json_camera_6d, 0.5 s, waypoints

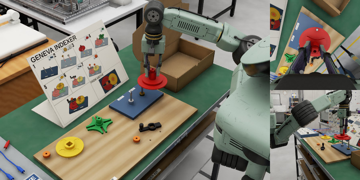R 70 -74 1374, 0 81 58, 99 9 -13, 27. Base. Camera 926, 0 -81 -59
{"arm": {"position": [0.070, -0.074, 1.374], "rotation": [0.157, -0.578, 0.801, 0.988, 0.088, -0.130], "gripper": 0.027}, "base": [0.000, 0.000, 0.000]}

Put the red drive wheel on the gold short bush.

{"arm": {"position": [0.031, -0.094, 1.405], "rotation": [0.522, -0.503, 0.689, 0.853, 0.313, -0.418], "gripper": 0.018}, "base": [0.000, 0.000, 0.000]}
